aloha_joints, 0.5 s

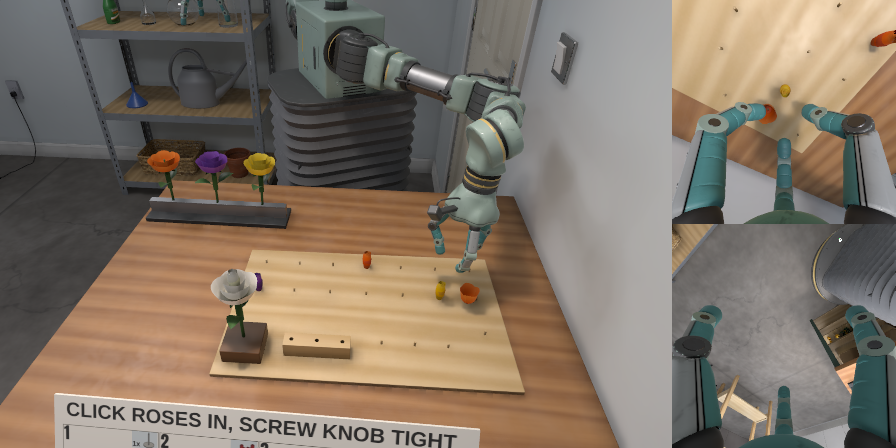R joints -1 136 8 108 -74 97 79, 348 -399 343, 0 0 -100, 0 100 0, 142, tips 0 -82 147, 71 41 147, -71 41 147. L joints 98 125 -86 79 -131 117 -136, 47 752 117, 11 -1 -99, 63 -77 8, 48, tips 0 32 147, 28 -16 147, -28 -16 147. Torso joints 313. Base. Camera 492 1307 672, -28 -76 -58, -94 34 0
[1.719, 2.185, -1.509, 1.376, -2.294, 2.049, -2.382, 0.34, 0.000, 0.032, 0.147, 0.028, -0.016, 0.147, -0.028, -0.016, 0.147, -0.026, 2.377, 0.132, 1.886, -1.283, 1.689, 1.371, 1.00, 0.000, -0.082, 0.147, 0.071, 0.041, 0.147, -0.071, 0.041, 0.147, 0.313, 0.000, 0.000, 0.000]

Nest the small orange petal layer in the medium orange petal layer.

[1.779, 2.166, -1.610, 1.202, -2.271, 1.950, -2.472, 0.34, 0.000, 0.031, 0.147, 0.029, -0.016, 0.147, -0.028, -0.016, 0.147, -0.024, 2.379, 0.132, 1.884, -1.283, 1.692, 1.368, 1.00, 0.000, -0.082, 0.147, 0.071, 0.041, 0.147, -0.071, 0.041, 0.147, 0.312, 0.000, 0.000, 0.000]
